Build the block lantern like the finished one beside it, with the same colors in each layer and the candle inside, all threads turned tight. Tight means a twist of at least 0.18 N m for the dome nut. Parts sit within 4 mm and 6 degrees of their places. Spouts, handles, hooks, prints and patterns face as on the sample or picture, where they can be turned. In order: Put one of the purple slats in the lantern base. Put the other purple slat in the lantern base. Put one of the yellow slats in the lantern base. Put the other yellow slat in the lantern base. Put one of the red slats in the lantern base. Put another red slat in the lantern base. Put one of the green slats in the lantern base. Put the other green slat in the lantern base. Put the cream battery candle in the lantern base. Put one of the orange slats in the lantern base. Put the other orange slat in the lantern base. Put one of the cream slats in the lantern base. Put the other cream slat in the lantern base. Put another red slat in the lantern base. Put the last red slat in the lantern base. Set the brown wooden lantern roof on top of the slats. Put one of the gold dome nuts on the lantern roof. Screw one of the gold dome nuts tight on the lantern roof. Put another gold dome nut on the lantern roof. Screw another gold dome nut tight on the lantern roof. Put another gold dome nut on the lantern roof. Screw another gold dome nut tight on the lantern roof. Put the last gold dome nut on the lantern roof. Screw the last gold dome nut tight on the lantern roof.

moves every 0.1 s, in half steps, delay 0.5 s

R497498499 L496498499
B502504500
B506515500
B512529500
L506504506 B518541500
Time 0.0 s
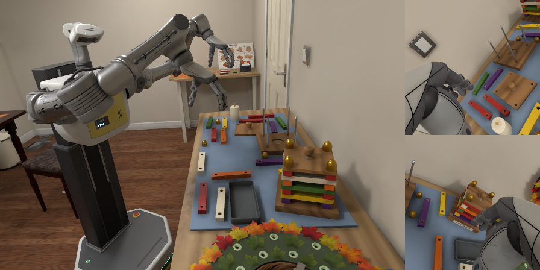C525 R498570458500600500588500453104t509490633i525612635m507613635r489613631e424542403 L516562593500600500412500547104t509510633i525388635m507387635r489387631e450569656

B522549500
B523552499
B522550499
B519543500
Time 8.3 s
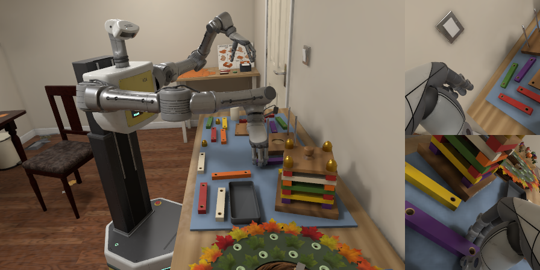C525 R546633467500600507495507400019t516534634i525569635m507569636r489564631e472565448 L548563618500600500412500547104t509510633i525388635m507387635r489387631e482569681

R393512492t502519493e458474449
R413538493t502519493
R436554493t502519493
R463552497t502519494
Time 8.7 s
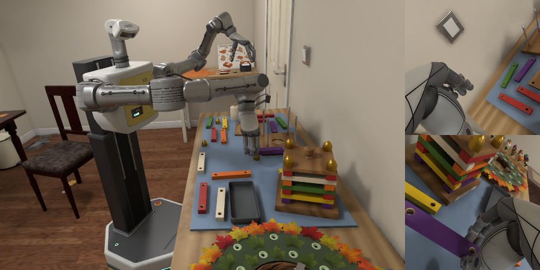C525 R533620467501600506496506400019t516534634i525569635m507569636r489564631e465550439 L548562618500600500412500547104t509510633i525388635m507387635r489387631e482569681

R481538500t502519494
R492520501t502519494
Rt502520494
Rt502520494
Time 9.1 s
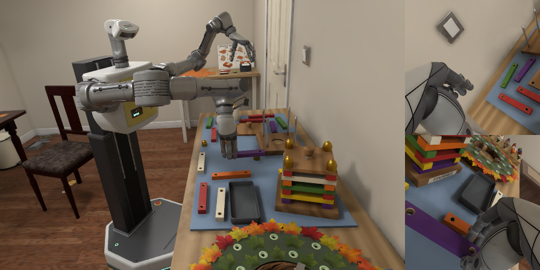C525 R515627465501600506495507400019t516534634i525569635m507569636r489564631e458549430 L548562618500600500412500547104t509510633i525388635m507387635r489387631e482569681

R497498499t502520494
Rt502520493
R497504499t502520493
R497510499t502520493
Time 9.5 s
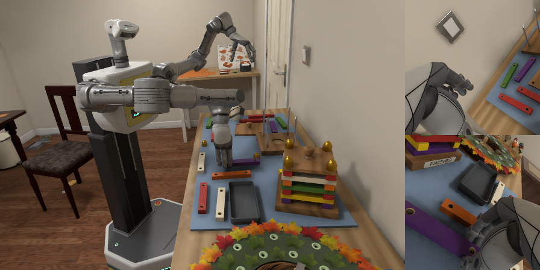C525 R513632465500600507495507400019t516534634i525569635m507569636r489564631e458552429 L548563618500600500412500547104t509510633i525388635m507387635r489387631e482569681

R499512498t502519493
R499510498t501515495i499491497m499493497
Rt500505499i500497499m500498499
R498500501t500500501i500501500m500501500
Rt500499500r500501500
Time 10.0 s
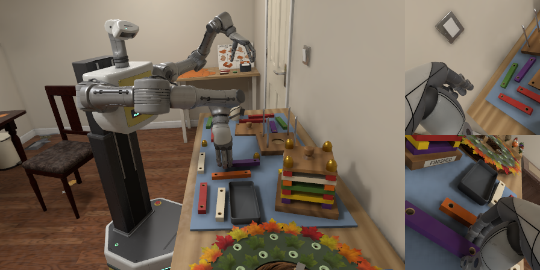C525 R513633465500600507495507400019t516534634i525569635m507569636r489564631e458552429 L548562618500600500412500547104t509510633i525388635m507387635r489387631e482569681

Ri500501500m500501500r500502500
Rt500500499i500501500m500501500r500502500
Rt500498500i500503500m500503500r500504500
Rt499494500i500506500m500507500r500508500
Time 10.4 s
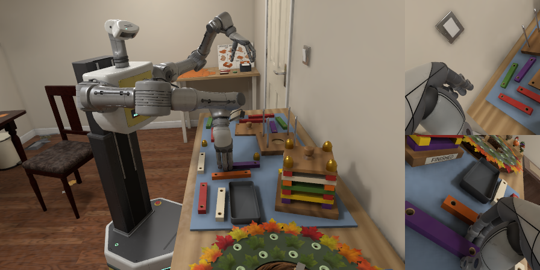C525 R513635465500600507495507400020t516533634i525569635m507570636r489564631e459553429 L548562618500600500412500547104t509510633i525388635m507387635r489387631e482569681

Rr500510500
Rm500504500
Ri500502500
Rm499500500
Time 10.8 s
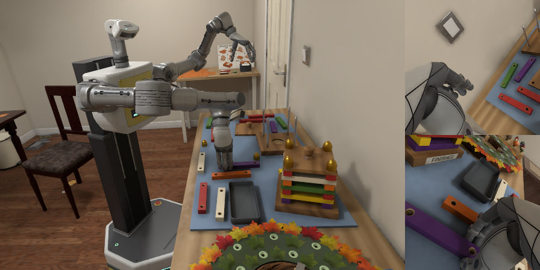C525 R513635465500600507495507400023t515531634i525571635m507571636r489566631e459553430 L548562618500600500412500547104t509510633i525388635m507387635r489387631e482569681

Rm500499500
Ri499501500m500499500
Rm500499500
R496498499
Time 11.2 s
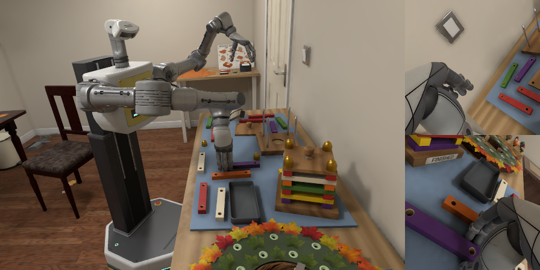C525 R513635465500600507495507400035t514526634i525576635m507577635r489576631e459553430 L548562618500600500412500547104t509510633i525388635m507387635r489387631e482569681

R496488499
R497478499
R497474499i501499500
R497474499
R498474501496500499500
R498476501494500500500i500499500
R496478501492500501500e511482517
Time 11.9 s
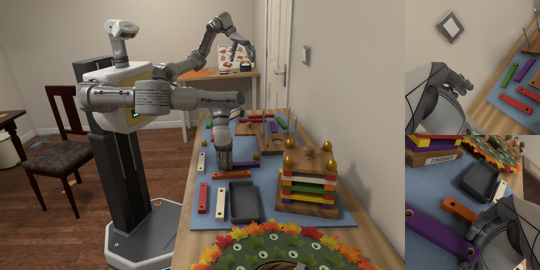C525 R513633465500600507495507400035t514525634i524577635m506576635r489576631e459553429 L548562618500600500412500547104t509510633i525388635m507387635r489387631e482569681

R496480501492500501500e509474518
R498486501494500500500
hold
hold
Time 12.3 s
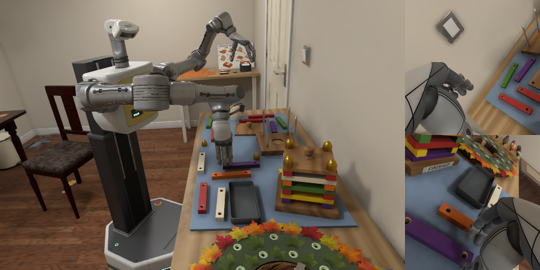C525 R513627465500600504495504400034t514525634i525576635m506576635r489576631e458549430 L548562618500600500412500547104t509510633i525388635m507387635r489387631e482569681

hold
hold
R504494499t500501500m500499500r500499500
R515488499t500504500i500499500
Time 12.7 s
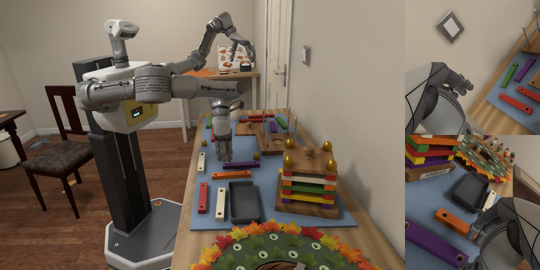C525 R513625465500600500495500400034t514525634i525575635m506576635r489576631e460545433 L548563619500600500412500547104t509510633i525388635m507387635r489387631e482569681

R531492497500498500500t500501500
R544500497500496500500
R550506497500496500500
R547508496499496498500
